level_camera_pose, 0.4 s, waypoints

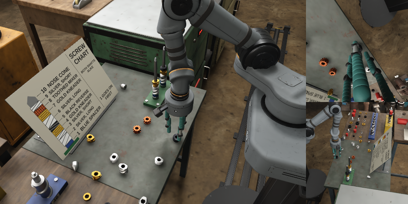R 89 796 642, 1 100 0, 96 -1 -29, 48. Base. Camera 841, 0 70 71, 100 1 0
R522699411501600500596499471048 B500500500

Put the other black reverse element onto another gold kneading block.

R522706410501600500596499471048
